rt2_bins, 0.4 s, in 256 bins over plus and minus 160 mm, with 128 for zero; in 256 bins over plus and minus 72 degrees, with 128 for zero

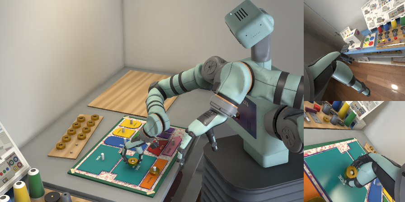R 433 -206 40, 0 0 -100, 87 -49 0, 34, tips 13 15 104, 20 62 105, 6 62 105. L 410 291 393, -1 0 -100, -98 -18 0, 81, tips 13 10 103, 18 -89 104, 3 -90 105. Base. Camera 744 933 885, -29 -85 -44, -95 32 0

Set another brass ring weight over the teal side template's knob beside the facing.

0 128 128 117 128 128 128 194 128 128 128 128 128 128 128 128 128 128 128 128 128 128 128 0 128 128 128 128 128 128 128 128 128 128 128 128
